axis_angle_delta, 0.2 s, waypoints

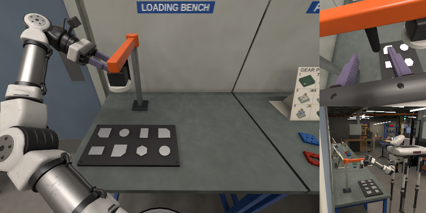R 735 189 1215, 5 -84 -54, -100 -6 1, 56. Base. Head 0 39. Camera 256 0 1401, 78 0 -63, 0 -100 0

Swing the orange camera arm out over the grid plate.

position: -0.1 2.9 1.9; rotation: 0.00 0.00 1.00 10.4
base: 0.1 0.0 0.0
head: 0.1 -0.1
